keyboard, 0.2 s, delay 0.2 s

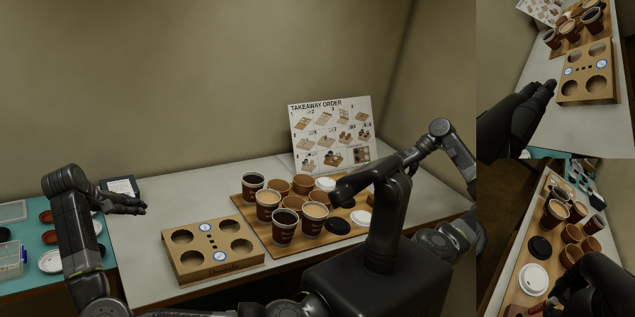R 610 768 1182, 0 100 0, -99 0 -16, 1, tips 15 35 124, 16 56 125, 6 45 63, -10 42 56, -22 41 51. L -257 712 799, 0 100 0, -53 0 -85, 30, tips 56 -104 75, 26 -143 96, 4 -153 102, -18 -145 97, -40 -123 85. Base. Camera 933, 4 51 86, 100 -7 0

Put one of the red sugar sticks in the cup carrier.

R> a38 r20 s12 j1 x1 L> x1
